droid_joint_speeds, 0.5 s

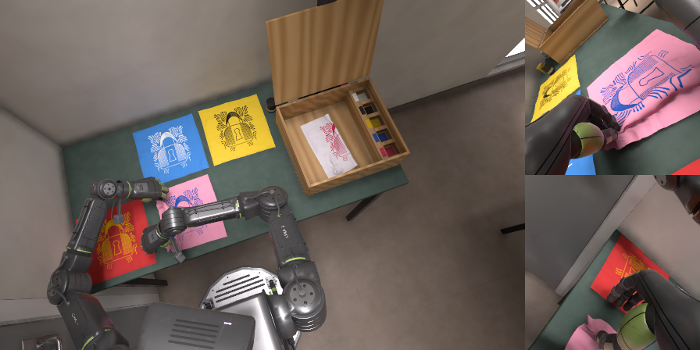R joints 62 8 -83 96 66 -59 -7, 355 152 49, 1 0 -100, -1 100 0, 44, tips 15 17 124, 21 76 126, 4 76 125, -12 77 122, -28 79 109. L joints 59 32 -63 69 96 -72 -66, 529 132 30, 0 0 -100, 2 100 0, 0, tips 15 -58 121, 22 -66 126, 3 -62 124, -13 -59 121, -27 -60 109. Torso joints 414. Base. Camera 100 -162 1194, 32 -8 -95, -33 -94 -3

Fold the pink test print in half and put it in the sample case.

[-0.09, -0.01, -0.05, -0.06, -0.07, 0.08, -0.04, 0.55, 0.000, 0.000, 0.000, 0.000, 0.000, 0.000, 0.000, 0.000, 0.000, 0.000, 0.000, 0.000, 0.000, 0.000, 0.000, 0.00, 0.00, 0.00, 0.00, 0.00, 0.00, 0.00, 1.00, 0.000, 0.000, 0.000, 0.000, 0.000, 0.000, 0.000, 0.000, 0.000, 0.000, 0.000, 0.000, 0.000, 0.000, 0.000, 0.000, 0.000, 0.000, 0.000]
